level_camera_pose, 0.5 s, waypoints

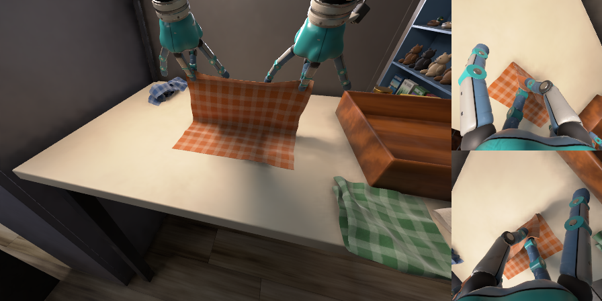R 168 136 389, 9 93 36, -23 37 -90, 0, tips 0 -6 125, 85 0 118, 0 2 126, -76 0 122. L -80 133 450, 10 93 36, 21 -38 90, 0, tips 0 5 124, 75 0 122, 0 -4 127, -83 0 119. Base. Head 14 40. Camera 279, 0 64 77, 100 0 0
R542534347509593536477537410000t500500500i500500500m500500500r500500500 L480533363510593536521462590000t500500500i500500500m500500500r500500500 B500500500 E500500

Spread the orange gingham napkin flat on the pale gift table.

R541537348509593536477537410000t500519488m500473484 L480537363510593536521462590000t500484490m500527483r497500499 B499500500 E500502
